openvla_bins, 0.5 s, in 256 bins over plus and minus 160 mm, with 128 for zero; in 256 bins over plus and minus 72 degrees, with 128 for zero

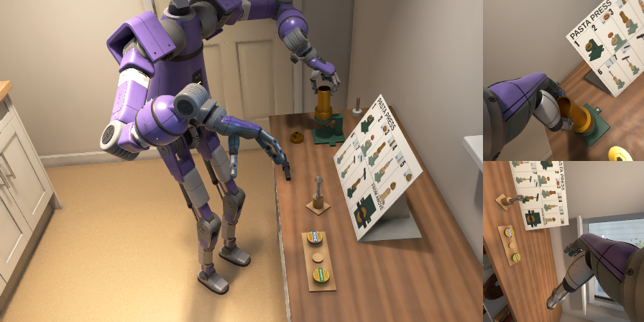R 35 13 1030, 31 95 -9, 93 -28 23, 96, tips 15 -12 123, 21 106 124, 4 106 125, -13 107 122. L 313 -266 1607, 9 79 61, -97 -6 22, 41, tips 15 -19 124, 24 -76 125, 6 -75 125, -10 -40 63. Base. Camera 1014, -9 -79 -61

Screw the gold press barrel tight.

128 128 128 128 128 128 255 128 128 128 128 128 128 128 128 128 128 128 128 127 128 129 136 193 179 70 128 127 128 128 130 128 128 130 128 128 128 125 128 128 128
